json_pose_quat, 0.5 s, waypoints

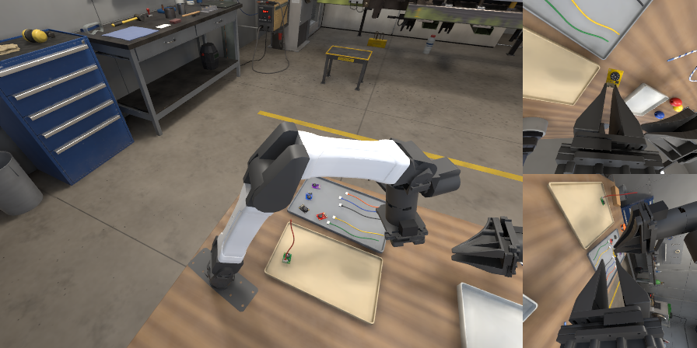R 360 -130 163, -18 90 -40, 5 42 91, 19. L 378 -2 119, 4 -31 -95, 57 -77 27, 12. Camera -95 50 649, 57 43 -70, 61 -80 0
{"right": {"position": [0.360, -0.130, 0.163], "rotation": [0.090, 0.029, -0.837, -0.539], "gripper": 0.019}, "left": {"position": [0.378, -0.002, 0.119], "rotation": [0.154, 0.941, 0.300, -0.030], "gripper": 0.012}}

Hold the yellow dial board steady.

{"right": {"position": [0.345, -0.107, 0.151], "rotation": [0.101, 0.070, -0.834, -0.539]}, "left": {"position": [0.319, -0.069, 0.147], "rotation": [0.210, 0.970, 0.120, -0.036], "gripper": 0.009}}
